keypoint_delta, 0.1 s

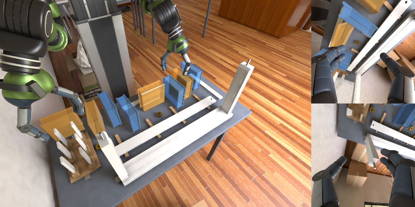R -251 320 233, 15 98 -9, 54 0 84, 81, tips 0 -50 146, 12 49 147, -12 49 147. L 74 435 603, -6 99 -10, 87 1 -49, 81, tips 0 50 146, 12 -48 147, -12 -48 147. Base. Camera 706, -2 74 67, 100 3 0

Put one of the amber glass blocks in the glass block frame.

R500500500497500497502500504t500500500i500500500m500500500 L446539515481500484500497526t500500500i500500500m500500500
